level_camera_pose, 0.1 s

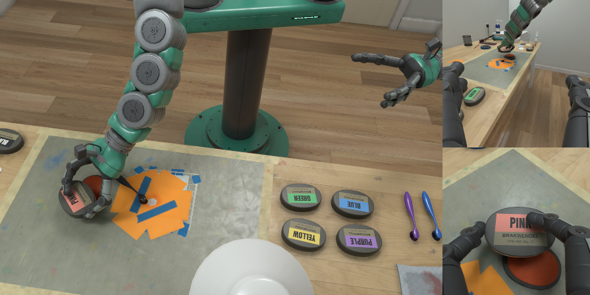R -273 691 423, -59 68 -44, -65 -8 75, 69, tips 0 -47 145, 12 21 143, -12 57 146. L 367 533 657, -97 7 -22, -22 1 98, 126, tips 0 75 145, 12 -74 147, -12 -74 147. Camera 747, 4 77 64, 100 -5 0
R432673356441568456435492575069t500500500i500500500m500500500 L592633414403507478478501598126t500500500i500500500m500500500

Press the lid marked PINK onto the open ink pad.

R431673358436567462442492581054t500529495m500458496
